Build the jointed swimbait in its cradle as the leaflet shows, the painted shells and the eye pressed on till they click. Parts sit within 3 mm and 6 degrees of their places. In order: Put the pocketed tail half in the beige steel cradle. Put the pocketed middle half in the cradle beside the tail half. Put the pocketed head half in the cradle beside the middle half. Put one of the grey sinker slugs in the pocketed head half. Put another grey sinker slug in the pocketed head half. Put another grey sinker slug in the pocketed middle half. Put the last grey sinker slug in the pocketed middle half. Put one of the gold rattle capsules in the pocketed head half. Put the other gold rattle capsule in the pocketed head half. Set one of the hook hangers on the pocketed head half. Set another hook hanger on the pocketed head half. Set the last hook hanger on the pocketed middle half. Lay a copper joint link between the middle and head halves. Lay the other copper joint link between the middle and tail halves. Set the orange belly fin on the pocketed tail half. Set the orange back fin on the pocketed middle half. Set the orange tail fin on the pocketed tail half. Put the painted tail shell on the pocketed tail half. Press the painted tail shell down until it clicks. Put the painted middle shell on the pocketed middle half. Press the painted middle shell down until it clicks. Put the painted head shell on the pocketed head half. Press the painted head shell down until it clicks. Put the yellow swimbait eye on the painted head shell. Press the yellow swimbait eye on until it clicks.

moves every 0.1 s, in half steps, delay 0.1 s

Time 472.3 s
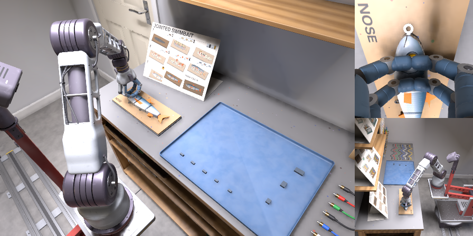C546 R426690481508599492570500572000t519492627i518504627m482506630r482494630e421574408

R501484499
R500486500
hold
hold
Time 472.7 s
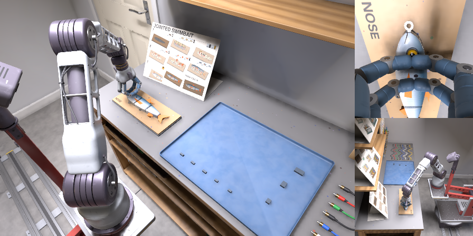C546 R426687481509599491570500571000t519492629i518504629m482506630r482494630e420574407

Rm500493497
hold
R500496500i500498499m500495497r500505497
R500482500t500494502i500507501m500504499r500496499
R500462497t500484502i500519502m500518500r500483500
R500440492501500501500t500480501i500525501m500525500r500476500
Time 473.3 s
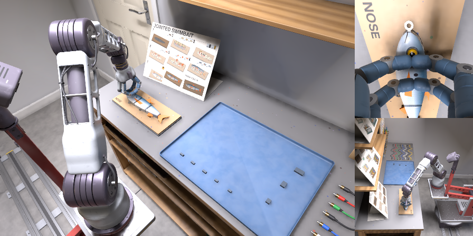C546 R426686481509599491570500571000t519491630i518505629m482506630r482493630e420573407

R501424483504500504500t500484501r500479501
R501418469507500507500m500512500r500488500
R499422460508500509500m500504500
R499434457508500509500i500502500
